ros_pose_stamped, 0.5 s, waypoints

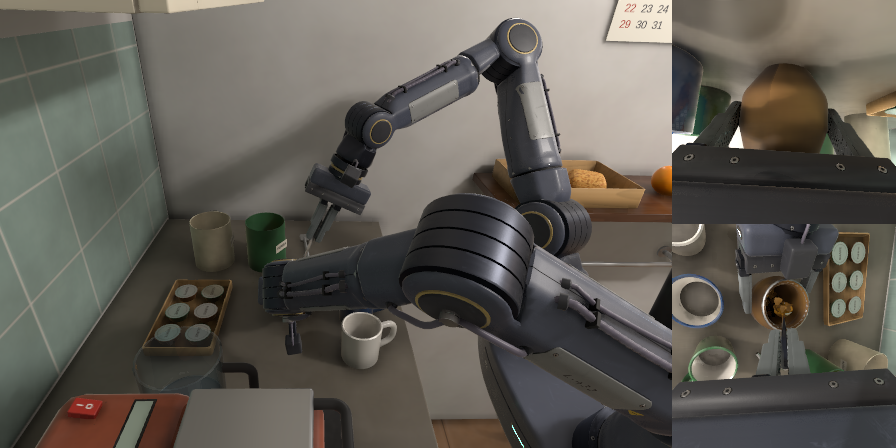R 481 -245 168, 41 14 -90, 91 -1 41, 7. L 521 -215 50, 0 -76 -65, 100 0 0, 90. Camera 479 435 563, -5 -88 -48, -100 3 3
right_pose: {position: {x: 0.4814, y: -0.2451, z: 0.1683}, orientation: {x: 0.684, y: 0.695, z: 0.197, w: 0.101}}
right_gripper: {position: 0.0070}
left_pose: {position: {x: 0.5206, y: -0.2150, z: 0.0502}, orientation: {x: 0.643, y: 0.640, z: -0.298, w: 0.297}}
left_gripper: {position: 0.0904}

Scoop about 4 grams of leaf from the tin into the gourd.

right_pose: {position: {x: 0.4803, y: -0.2443, z: 0.1654}, orientation: {x: 0.532, y: 0.811, z: 0.186, w: 0.158}}
right_gripper: {position: 0.0005}
left_pose: {position: {x: 0.5212, y: -0.2156, z: 0.0498}, orientation: {x: 0.640, y: 0.642, z: -0.301, w: 0.299}}
left_gripper: {position: 0.0826}
